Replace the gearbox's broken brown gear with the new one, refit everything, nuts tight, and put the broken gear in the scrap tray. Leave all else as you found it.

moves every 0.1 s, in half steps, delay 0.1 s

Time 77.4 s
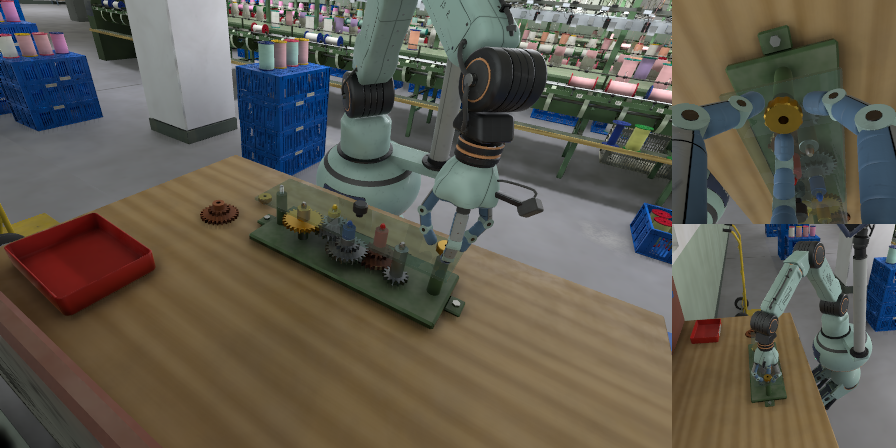C533 R552581365500600500400500496038t500473646i523513646m477514646e528481440

R500500500500522500500
hold
hold
R500500500500498500500t500505500i496498500m504498500
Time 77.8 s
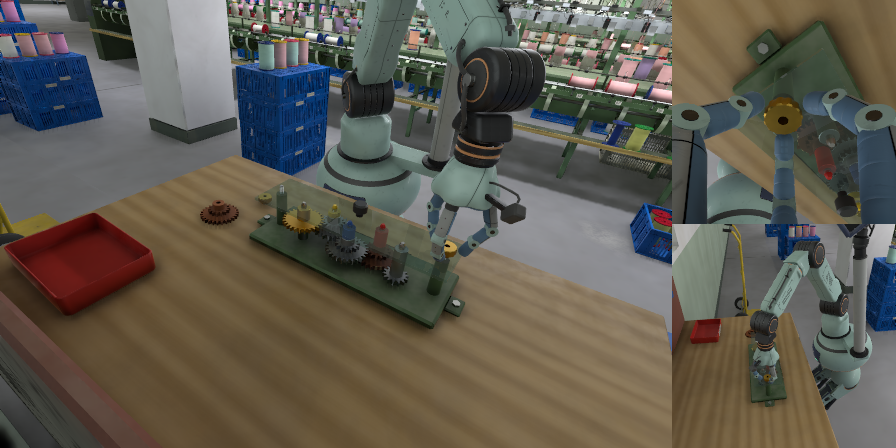C533 R552581365500600500401500515038t500473646i523513646m477514646e528481440

R500500500500496500500
R500500500500496500500t500505500m504497500
R500500500500494500500i496498500m504497500
R500500500500488500500t500499500i496498500m504497500
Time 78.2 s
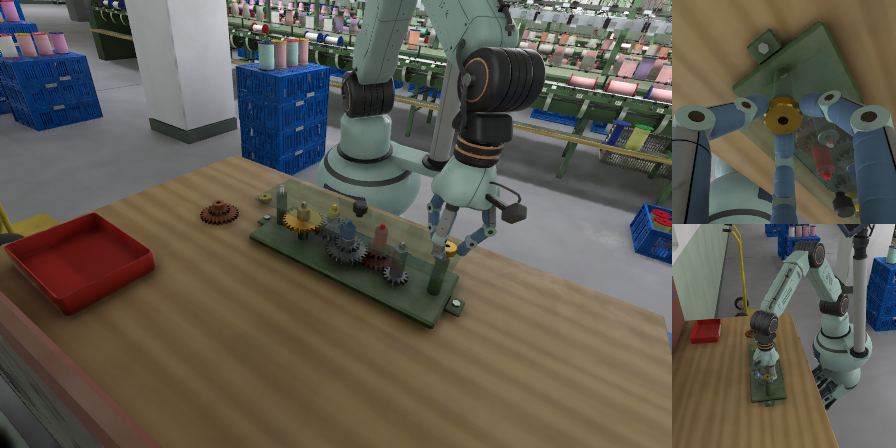C533 R552581365500600500401500513030t500477647i520511646m480512647e528481440

R500500500500478500500t500499500i496498500m500500499
R500500500501444502500t500509497i492495496m510495496
R500500500501410502500t500518492i483489489m520490489
R501500502500396500500t500519492i482488489m520489489
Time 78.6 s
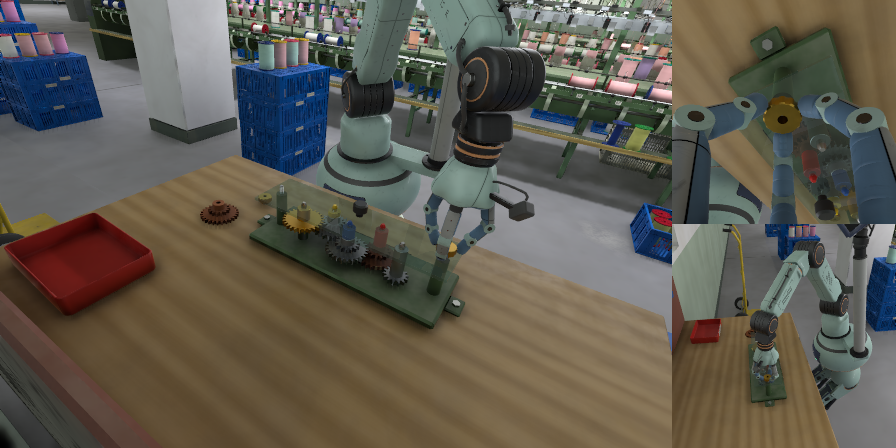C533 R552581365500600500402500480028t500477647i517511647m481510646e528481439

R500500500500394500500t500519491i481486488m521488488
R500498500500392500500t500520490i479485486m522486486
R500498500502392499500t500522489i477484484m525485484
R500498500502392499500
